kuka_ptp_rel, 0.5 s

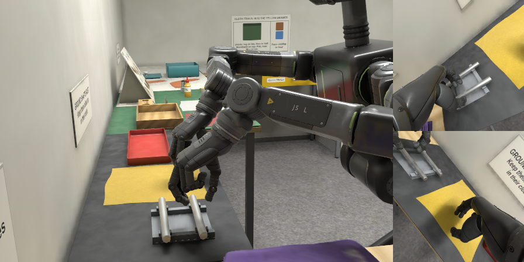R joints 104 12 -96 98 -121 69 -110, 518 85 846, 0 0 -100, 92 40 0, 32, tips 15 23 124, 24 70 126, 7 70 125, -10 40 67, -21 39 59. L joints 87 72 -72 114 62 -71 48, 522 335 867, 0 0 -100, -100 -5 0, 32, tips 15 -23 124, 24 -70 125, 6 -70 125, -10 -40 66, -22 -39 60. Torso joints 178. Base. Camera 571 1098 1212, -7 -96 -26, -100 8 -3

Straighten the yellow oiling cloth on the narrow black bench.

R: PTP_REL {A1 -0.44, A2 0.11, A3 -0.31, A4 -0.09, A5 -0.29, A6 -0.62, A7 -0.46}
R: GRIP(32.4)
L: PTP_REL {A1 -0.12, A2 -0.05, A3 -0.03, A4 0.00, A5 -0.13, A6 0.08, A7 0.09}
L: GRIP(32.5)
